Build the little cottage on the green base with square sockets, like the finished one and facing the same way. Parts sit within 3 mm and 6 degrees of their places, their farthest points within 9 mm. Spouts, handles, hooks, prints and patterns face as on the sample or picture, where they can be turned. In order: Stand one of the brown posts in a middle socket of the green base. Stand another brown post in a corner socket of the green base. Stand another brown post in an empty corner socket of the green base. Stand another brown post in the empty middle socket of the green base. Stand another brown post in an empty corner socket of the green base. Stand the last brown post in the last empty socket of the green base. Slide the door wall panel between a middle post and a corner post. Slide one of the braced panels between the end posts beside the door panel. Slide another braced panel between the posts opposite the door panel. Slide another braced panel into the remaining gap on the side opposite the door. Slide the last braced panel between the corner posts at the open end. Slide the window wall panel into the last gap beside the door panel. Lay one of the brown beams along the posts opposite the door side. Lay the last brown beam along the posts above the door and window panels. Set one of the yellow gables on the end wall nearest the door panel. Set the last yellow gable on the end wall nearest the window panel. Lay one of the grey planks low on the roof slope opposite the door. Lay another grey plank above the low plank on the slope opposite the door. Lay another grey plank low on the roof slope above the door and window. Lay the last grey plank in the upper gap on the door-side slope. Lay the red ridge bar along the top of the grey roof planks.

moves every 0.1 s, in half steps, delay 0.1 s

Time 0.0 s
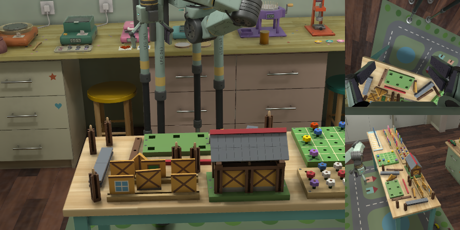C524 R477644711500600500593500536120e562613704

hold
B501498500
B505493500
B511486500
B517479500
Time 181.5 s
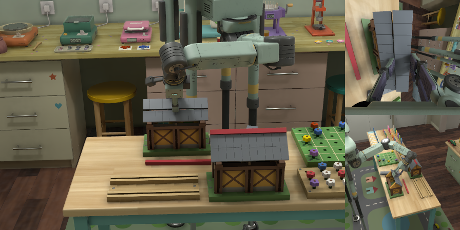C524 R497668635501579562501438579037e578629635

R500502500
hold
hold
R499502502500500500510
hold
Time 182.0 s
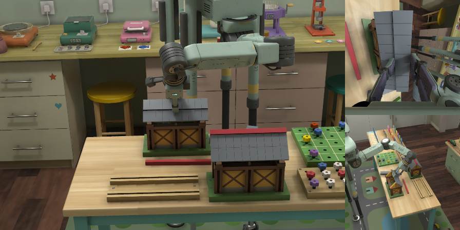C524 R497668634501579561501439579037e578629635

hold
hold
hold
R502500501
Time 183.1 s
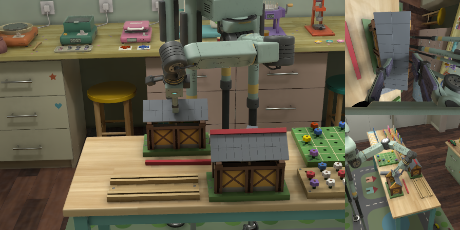C524 R497666634501579561501439579047e578629635

R501432498
R500436500
R499456502
R498476499
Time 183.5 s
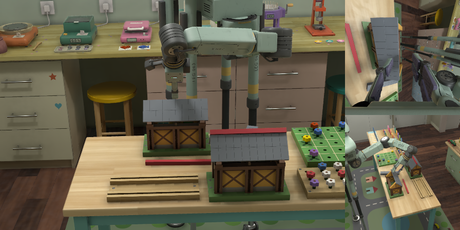C524 R498653633500579561501439579047e576623636

hold
R500500500
hold
B499500500
B492504500
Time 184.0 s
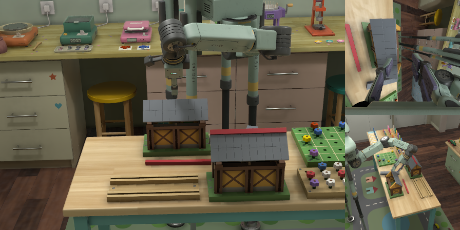C524 R497651633501579561501439579047e575621637

B480511500
B466519500
B456524500
B451527500
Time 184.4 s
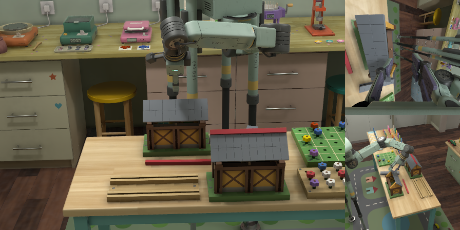C524 R499651644501579562501438579047e576622645

B452527500
B460522500
B471516500
B486508500
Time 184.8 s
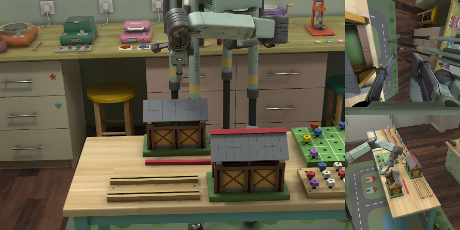C524 R502651666501579561501439579047e579621667

hold
hold
hold
hold
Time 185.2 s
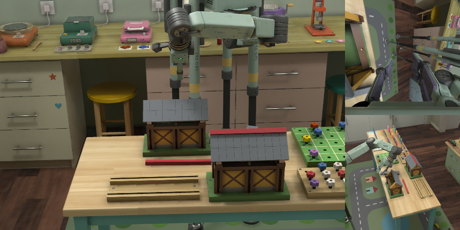C524 R502651667501579561501439579047e580621671

hold
hold
R512488494
R526476487498498499511
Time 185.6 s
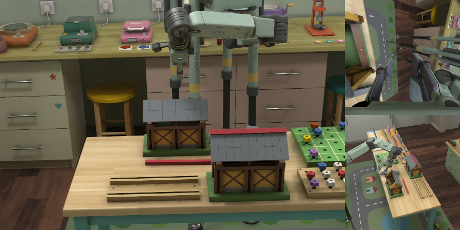C524 R502651667501579561501439579047e580621671

R533486481495488497500
R532506483490480493500
R532518483487472491500
R532522483485468490500
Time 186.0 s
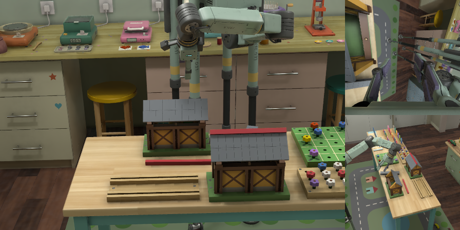C524 R509650664497582557491443581058e585619673

R538528478484466488500
R544536475485468487500
R550542471486466488500
R550540471485468490500
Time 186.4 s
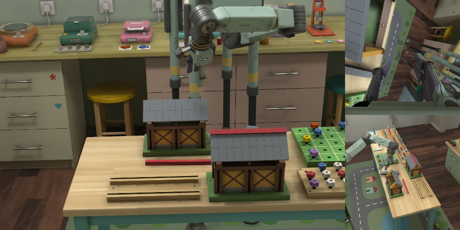C524 R517656659492588547467454582058e596616678

R552540471484466488500
R552542471484466488500
R550542471484468488500
R550540471484468488500e543514523
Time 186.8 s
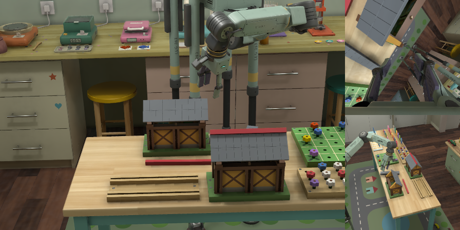C524 R528665653489593534444466575058e606615684

R551540472484468488500e541518522
R551542472485468490500
R551540472485468490500e535502527
R551538472484466488500e533520519
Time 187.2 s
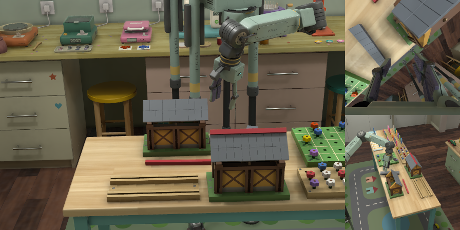C524 R539674647490597521425479563058e615617689

R547538475484466488500e529516518
R541536477484468488500e522504518
R533528481484468488500
R529526484485468490500e512504511
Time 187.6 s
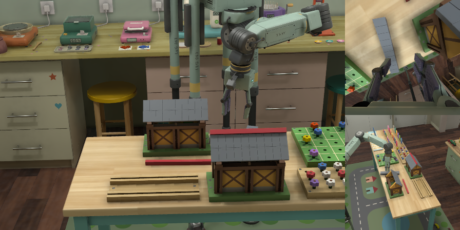C524 R548682642495600507411492544058e621619693

R533540481489476492500e516534502
R538558480493486495500
R530562485
R516548492
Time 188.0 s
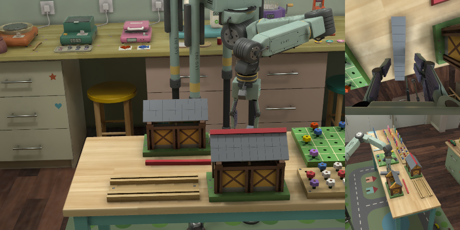C524 R555691638499600500405499530058e625624695

R504528498
hold
hold
hold
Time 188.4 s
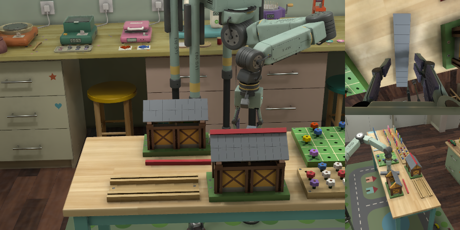C524 R556696637499600500405499530058e626627695

hold
hold
R501498498
hold
R501500498
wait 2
R502512501
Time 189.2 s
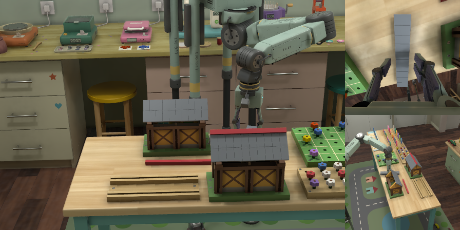C524 R556696637499600500405499531058e626627695

R502526501500500497486
R502530501
R499524502500500500500
R500514500
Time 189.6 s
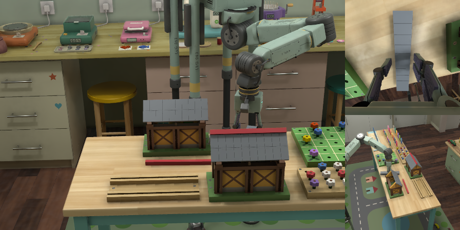C524 R557701637501600500405501531051e625629694

hold
hold
R500500500500500500479
hold
hold
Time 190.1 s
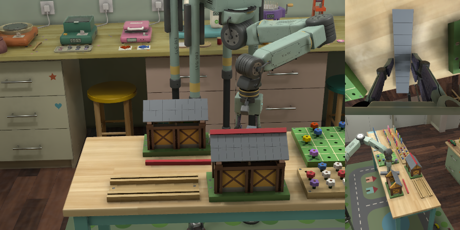C524 R557702637500600500405500530043e626630694

hold
hold
hold
hold
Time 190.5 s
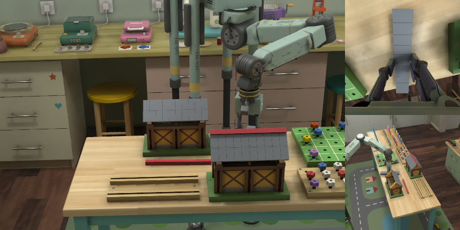C524 R557702637500600500405500530037e626630694

hold
R500474500
R500448500
R500416500
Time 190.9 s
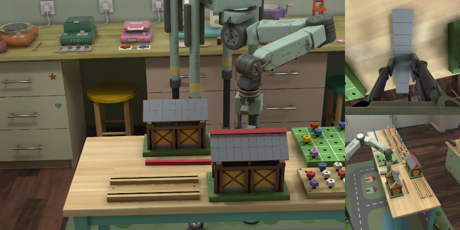C524 R557701637500600500405500530036e626629694

R500400500
R500388500
R496388502
R483392507
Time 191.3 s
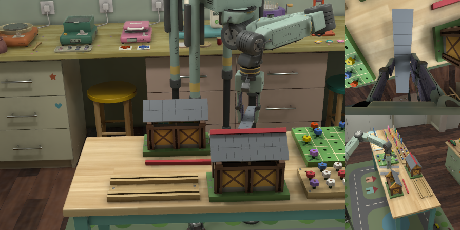C524 R557680637500600500405500530036e625619697

R468402511e475474490
R457428516496508495500e478496479
R454454517491518491500e477492481
R457476516485526490500e478482489
